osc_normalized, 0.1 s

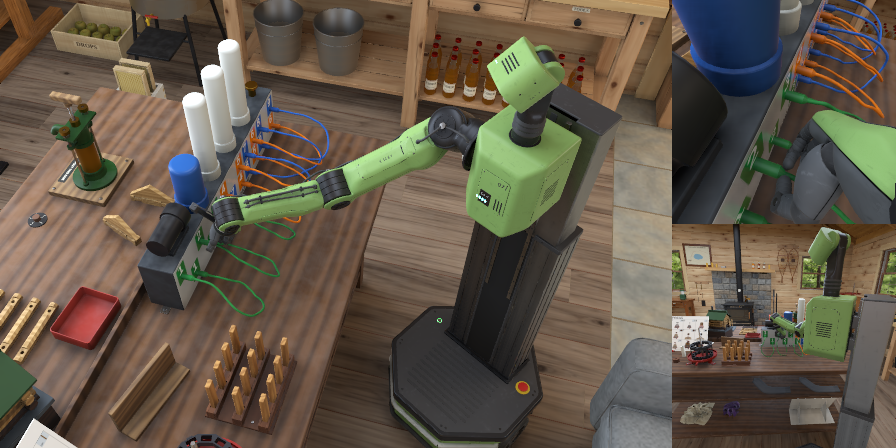R 557 -548 904, 47 -15 -87, -81 -47 -35, 2, tips 17 34 106, 19 58 106, 6 44 69, -10 42 60. Base. Camera 1105 500 2345, -45 -46 -76, -72 69 0

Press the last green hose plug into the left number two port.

[-0.008, 0.008, 0.009, 0.000, 0.000, 0.000, 0.58, 0.002, -0.013, 0.005, 0.000, 0.000, 0.000, 0.000, -0.006, 0.007, 0.000, 0.002, 0.006, 0.000, 0.000, 0.000]
